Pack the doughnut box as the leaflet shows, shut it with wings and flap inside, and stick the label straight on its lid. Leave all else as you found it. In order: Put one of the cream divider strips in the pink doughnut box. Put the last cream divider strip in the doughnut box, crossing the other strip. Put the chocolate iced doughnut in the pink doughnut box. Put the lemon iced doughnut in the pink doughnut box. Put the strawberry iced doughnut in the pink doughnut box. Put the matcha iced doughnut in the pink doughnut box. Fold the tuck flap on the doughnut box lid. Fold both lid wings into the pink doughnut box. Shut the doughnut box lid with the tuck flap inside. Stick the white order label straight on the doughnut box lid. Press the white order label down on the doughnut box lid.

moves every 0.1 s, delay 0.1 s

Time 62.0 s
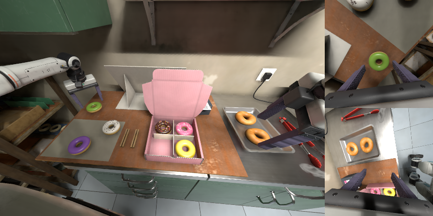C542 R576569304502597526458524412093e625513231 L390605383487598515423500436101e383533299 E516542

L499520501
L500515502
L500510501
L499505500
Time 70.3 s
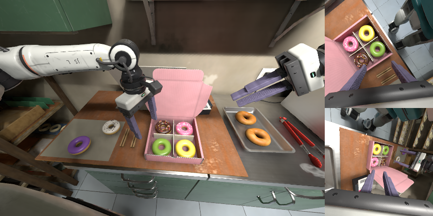C542 R559555326434573518427432508031e622517242 L480584322511599497453503412093e402522311 E516542

R488485517479517522500 L463479533496480494500
R488487517477516521500 L472479539496483493500
R489487517476514521500 L482479544497485491500
R489488517475512521500 L494480546497488491500e503497502
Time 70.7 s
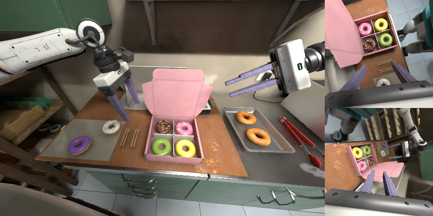C542 R553548334417553515459423549031e620521249 L466575337524597496481500402093e388524302 E516542

R489489516474511520500 L504482543498492491500e511494508
R489490516473509520500 L509486532500495493500
R489492515472508520500 L508492520501498496500
R489494515471506519500 L505496511501499498500
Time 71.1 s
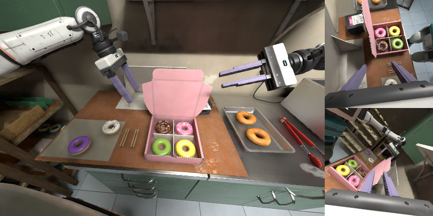C542 R549544340407534512488438578031e615526257 L467568352535594496492499400093e391523304 E516542

R490496515471504518500 L503498505
R491498514472503517500e484514519
R492499512474501516500e483513517
R494500509481500511500
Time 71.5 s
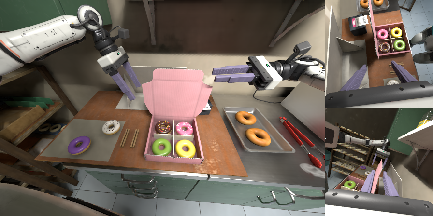C542 R545542347401509508507482598031e608532266 L468567355537593497492499400093e393523305 E516542

R496501506488500507500
R499500502494500504500
R500500501497500501500
hold
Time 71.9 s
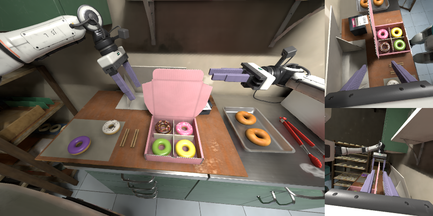C542 R543542349400500507507499600031e604536270 L468567355537593497492500400093e393523305 E516542

hold
hold
hold
R495501500501500501494 L506500500500500499460
R490501500 L512500499500500499460
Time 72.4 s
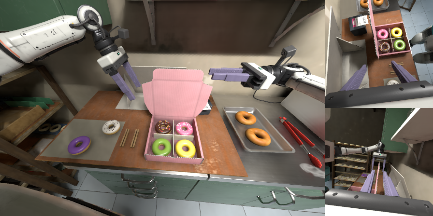C542 R543542349400500507507500600031e604536270 L468567355537593497492500400093e393523305 E516542

R483501501500501500500 L521500498500500500460
R478500502500501500504 L526499498500500500460
R477500502 L522499498501500500460
R478501502 L514500499501500499471
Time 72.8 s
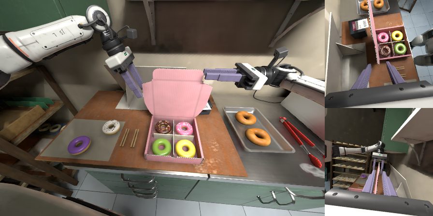C542 R536543350400499508508499600025e604536270 L477567354537593497492500400053e397522308 E516542

R483500501 L508500500
R489500500 L504500500
R495500500
hold
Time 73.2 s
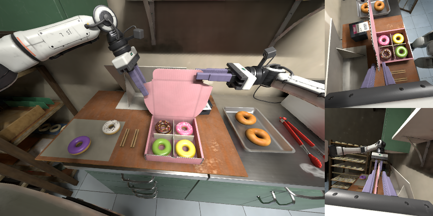C542 R529543350400499508508499600025e603536271 L481567354538592498492500400024e399522309 E516542

hold
hold
R500500500500500500476 L500500500500500500476
hold
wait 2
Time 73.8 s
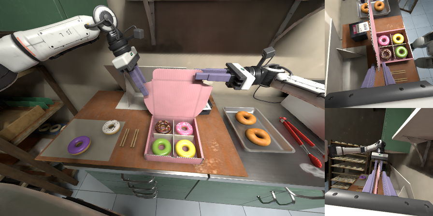C542 R528543350400499508508499600025e603536271 L481567354538592498492501400024e399522309 E516542

hold
hold
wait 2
R500500500502500499500
R500500499506500499500
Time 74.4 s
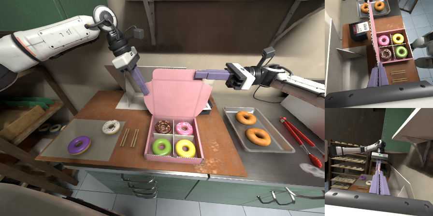C542 R528543350400499508508499600002e603536270 L481567354538592497492500400002e399522309 E516542

R500500497514500498500
R500501494524500497500
R499503492532500497500
R499504492537500496500
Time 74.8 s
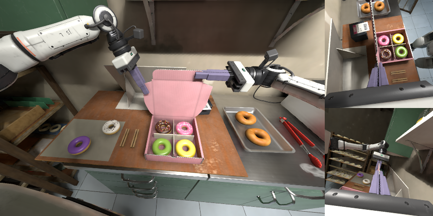C542 R528543349400500508508478597002e605537269 L481567354538592498492501400002e399522309 E516542

R499505492539500496500
R499507493540500496500e506507494
R500508494540501496500e507507492
R500509495540501496500
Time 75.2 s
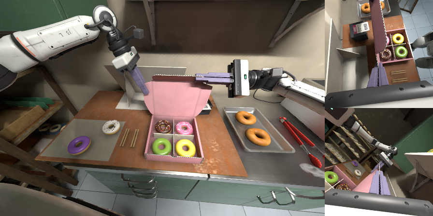C542 R528545345400500507506429570002e608541266 L481567354538592498493501400002e399522309 E516542

R500509496540501496500
R500510498541501496500
R500510500541501496500
R500510501540501497500
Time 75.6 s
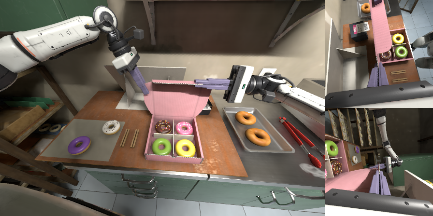C542 R528549343400500507501402518002e609547264 L481567354538592498493501400002e399522309 E516542

R500509502537501497500
R500507503533501497500
R500505503524501498500
hold
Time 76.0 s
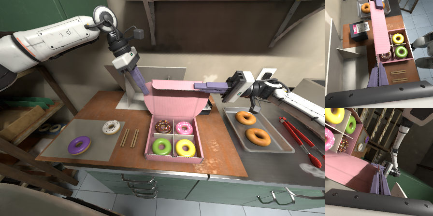C542 R528553344400500507497407464002e607553264 L481567354538592498493501400002e399522309 E516542

R500498500494501500500e504494497
R500494499478501502500
R500491499467501502500
R500489499462501503500
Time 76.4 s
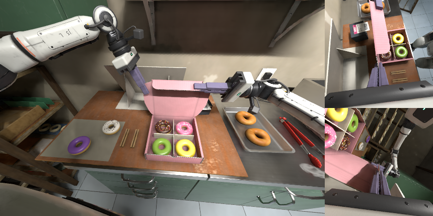C542 R528553344400500507497407464002e608551264 L481567354538592498493501400002e399522309 E516542

R500490500466501502500
R500493501476501501500
R500496501486501501500
R500499501494501500500
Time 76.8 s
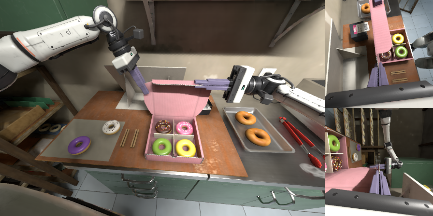C542 R528549343400500507501402518002e609547264 L481567354538592498493501400002e399522309 E516542

R500500500498501500500
hold
hold
R500500501
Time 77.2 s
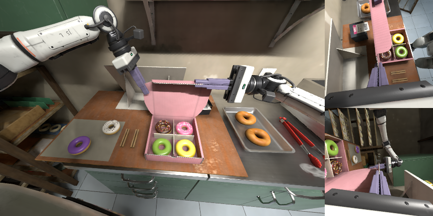C542 R528549343400500508502403525002e609546264 L481567354538592498493501400002e399522309 E516542

hold
R500500501500501500530
hold
hold
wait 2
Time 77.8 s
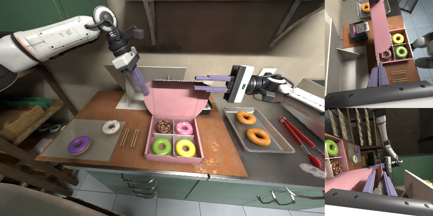C542 R528549343400500508502403525025e609546264 L481567354538592498493501400002e399522309 E516542

R500500500
hold
hold
R504500499
R510500499
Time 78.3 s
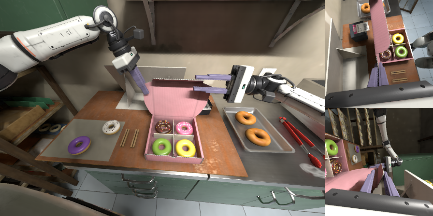C542 R528549343400500508502403525032e609546264 L481567354538592498492501400002e399522309 E516542

R519500498501499498500
R529501497503499497500
R533504495508497492500
R531508494514494484500
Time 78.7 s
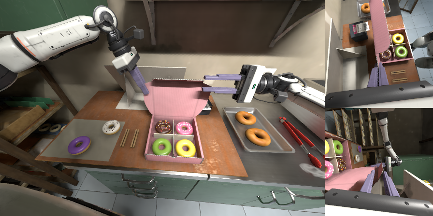C542 R536549343400502508500403523032e611545262 L481567354538592498492501400002e399522309 E516542

R525511495521491478500e495474507
R520514497527488475500e491474512
R517516500530484475500e485476514
R515516504531482476500
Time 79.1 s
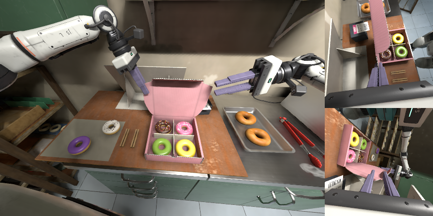C542 R549554341406535500466407484032e609537265 L481567354538592498493501400002e399522309 E516542

R512516506531480477500
R511515508530478477500
R509513509529476478500
R508512510528475479500
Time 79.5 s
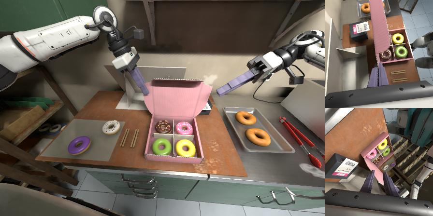C542 R553560343422563496452436440032e602528271 L481567354538592498493501400002e399522309 E516542

R506512509526473479500
R505510508524472479500
R500507508521474480500
R492505506515479484500
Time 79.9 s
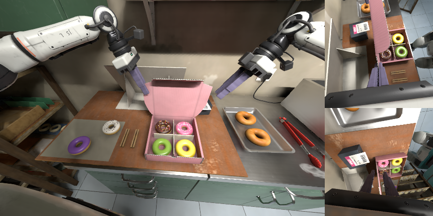C542 R557566347451587500475486404032e597522274 L481567354538592498492501400002e399522309 E516542

R484503504509486489500
R477502503504493495500
R477501502502498498500e491494504
R483500501
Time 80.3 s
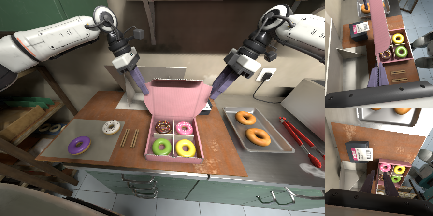C542 R549567349463593503492500400032e593518275 L481567354538592498492501400002e399522309 E516542

R490499501
R495500501
hold
hold
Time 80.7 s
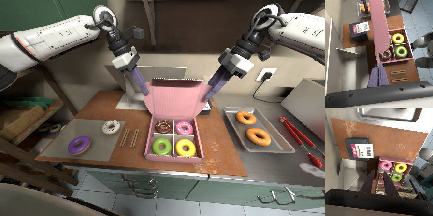C542 R545567350464593504492501400032e590517276 L481567354538592498492501400002e399522309 E516542

hold
R500500500500500501468
hold
R500500500500500500500
hold
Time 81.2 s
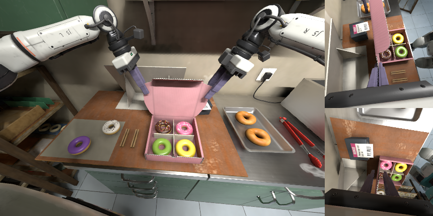C542 R545567350463593504492500400032e591517276 L481567354538592498492501400002e399522309 E516542

hold
hold
hold
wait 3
R500500499500501500500
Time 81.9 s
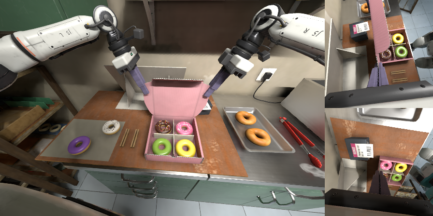C542 R545567350463593504492501400002e591517276 L481567354538592498492501400002e399522309 E516542

R500500499500503500500 L500500499499498501500
R499499498499508500500 L500500498499492501500
R499499496499515500500 L500500496499484501500
R498499494500521500500 L500500494499478501500
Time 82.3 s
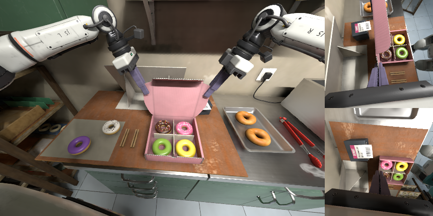C542 R545567349463593507482500402002e592516275 L481567354538592500501500400002e398522309 E516542

R497499492500526500500 L501500493499473502500
R496499493499530500500 L501500493499470502500
R496499494499531500500 L502500493499470502500e499488496
R495499495500531500500 L503500494499470501500
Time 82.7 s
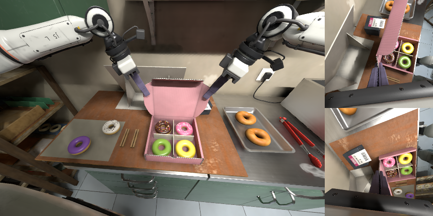C542 R544567346469593520445500417002e601513268 L481567351535593515541500409002e394520305 E516542

R495499495500531500500 L504500494499469501500
R495499496499530500500e495479494 L505500494499469502500
R494499497499530500500 L506500495498469501500
R494499497499531500500 L506500496499469501500
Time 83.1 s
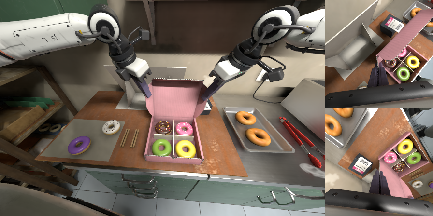C542 R542567344481593532413499450002e602506264 L483567348524593529577500437002e395516305 E516542

R493500498500531500500 L506500497499470501500
R493500499500529500500 L507500498499471501500
R493499500500528500500 L506500498499472501500
R495499500500523500500 L505500499499477501500e524487505
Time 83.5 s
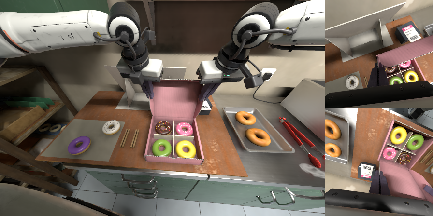C542 R539567343497593537400500493002e594498265 L486567347509593536597500477002e405510309 E516542

R496499500501515500500 L504500499500485500500
R498499500501509500500 L503500499500491500500
L502500500500495500500
R499500501500502500500
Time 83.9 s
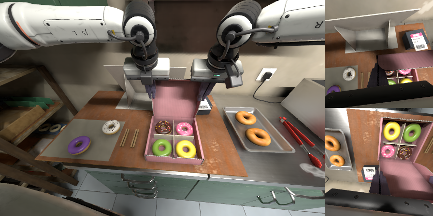C542 R537566343505593537401500514002e588494266 L487566347501593537600500498002e412506310 E516542

hold
hold
hold
R501499500 L501500500
R502499501 L503500502 B498500502
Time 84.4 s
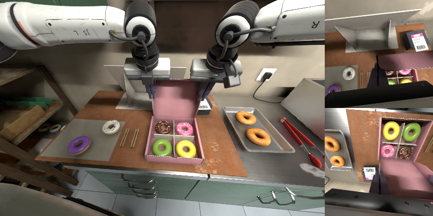C542 R537567343505593537401500515002e587494267 L487567347500593537600500499002e413506310 E516542

R504499504 L504500505 B495500505
R504499506 L505500507500501500500 B493500507
R505500507501501501500 L506500509 B491500509
R508500508501502501500 L509500511500501500500 B489500511
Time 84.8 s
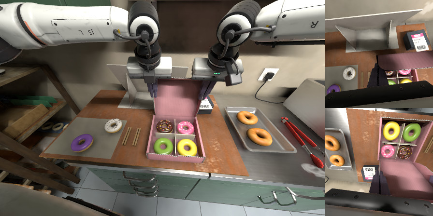C542 R539566345506593537401500515002e587495267 L489567349501593537600500498002e414506311 E516542

R510499509500502500500 L511500512500502500500 B487500513
R512499510500502500500e500500500 L513500513500502500500 B486500514
R514499510501503500500 L515500514500502500500 B485500514
R516499510501503500500 L517500514500502500500 B485500515
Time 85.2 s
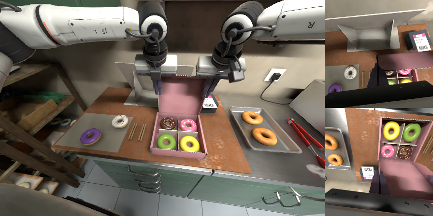C542 R544567349507593536402500518002e588496268 L494567355502593537600500495002e420506314 E516542

R517500510501503501500 L518500514500503500500 B485499515
R517499509501503500500 L518500514500503500500 B485499515
R517499508501503500500 L518500513500503500500 B486500514
R516499507501503500500 L517500511500502500500 B487500513
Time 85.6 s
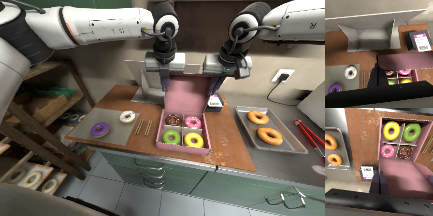C542 R551567353508593536402500522002e589497268 L501567361503593537600500491002e427507315 E516542

R515500507500503500500 L516500510500502500500 B488500512
R515500505501503500500 L516500508500503500500 B490500511
R513499502501503500500 L515500506 B492500508
R511499501 L513500504500502500500 B494500506
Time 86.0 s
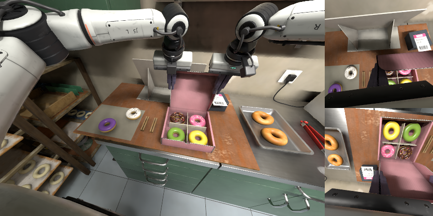C542 R558567356510593536403500526002e591499268 L509567365505593537599500487002e435508317 E516542

R510499500500502500500 L510500502
R507499499 L508500500500501500500 B499500501
R505500499 L506501500500501500500
R503500498 L504500499
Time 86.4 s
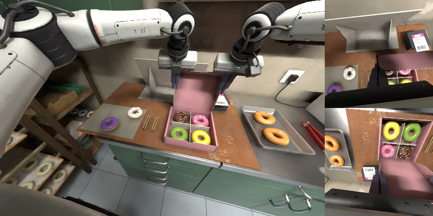C542 R562567355510593535404500528002e592499266 L513567366505593537599500485002e439509316 E516542

R501499499500501500500 L502500499
R501499499
hold
hold
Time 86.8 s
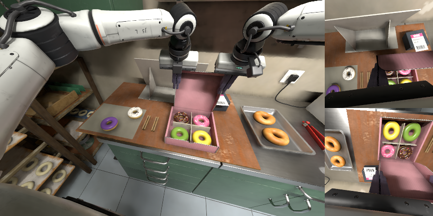C542 R563567355511593535404500529002e593499266 L514567366506593537599500484002e439509316 E516542

R500500499 L500500499
R500500498502500500500 L500500497502500499500
R499501495504500499500 L500501494504500499500
R499502491507500498500 L499502491507499498500
R498503487509500498500 L498503487509499498500
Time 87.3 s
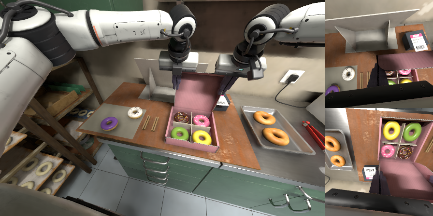C542 R563567354511592539404500529002e595498264 L514567365506591540599500484002e438508316 E516542

R497504485510500498500 L498504485510499498500
R497505485510500498500 L497505485510499498500
R497506486511500497500 L497507486511500498500
R497507486511500497500 L497507486511500498500
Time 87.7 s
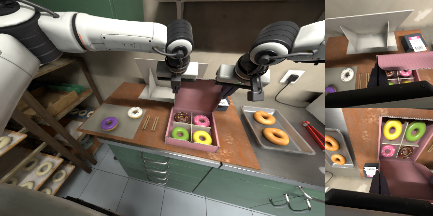C542 R562569348514583553404498528002e600495257 L513569359509583554599499485002e432507315 E516542

R497507486510500498500 L497508486510500497500
R497508487510501498500 L497509487510500497500
R497509487510501498500e500500500 L497510487511500498500
R497510487510500497500 L497510487511500498500
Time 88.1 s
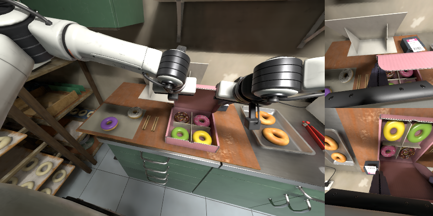C542 R560572342518572568404497528002e603494254 L512572353513572568599497484002e430507315 E516542

R497511488510500497500 L497511488510499498500
R498511488510500498500 L498512488511499498500
R498512489510500498500 L498512489510500498500
R498512490509500498500 L498512489510500498500e518508503
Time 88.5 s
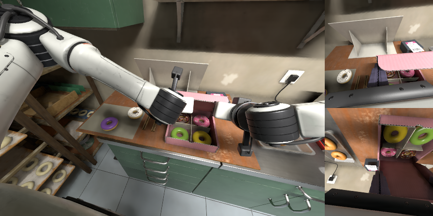C542 R559575337520559578404496527002e604498256 L510575348515559579599496484002e434509316 E516542

R497512491509500498500e493514517 L498513490510500498500e520509503
R498512491508500498500 L498512491509500498500
R498509494506500499500 L499510494506500498500
R498506496503500499500 L499507496503500499500
